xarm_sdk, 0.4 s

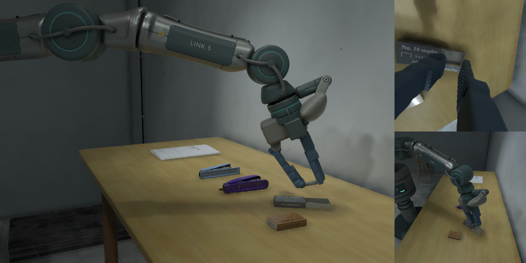R 869 278 60, 41 9 -91, 89 19 42, 23. Camera 897 -494 285, -34 92 -17, 94 35 0
arm.set_servo_cartesian([869.0, 278.2, 60.0, 155.3, -0.1, 102.4])
arm.set_gripper_position(213)

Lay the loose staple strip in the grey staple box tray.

arm.set_servo_cartesian([879.0, 280.4, 53.6, 153.9, -0.2, 101.4])
arm.set_gripper_position(189)
